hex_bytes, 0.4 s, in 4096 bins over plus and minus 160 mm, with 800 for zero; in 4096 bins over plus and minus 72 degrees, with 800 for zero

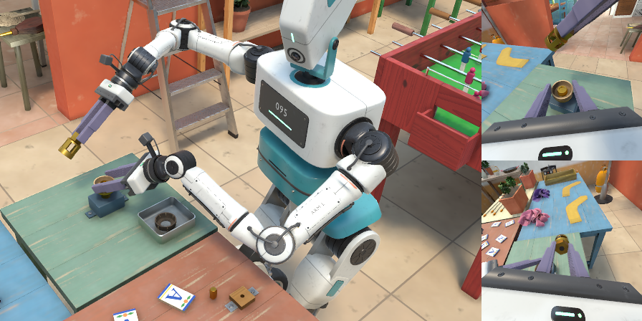R -373 858 1179, -57 57 -59, -54 29 79, 30. L -308 958 1118, -81 50 30, 34 0 94, 54. Base. Camera 1051, 4 61 79, 100 -6 0

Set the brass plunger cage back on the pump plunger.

800800800800800800FFF804801806800800800742800800800
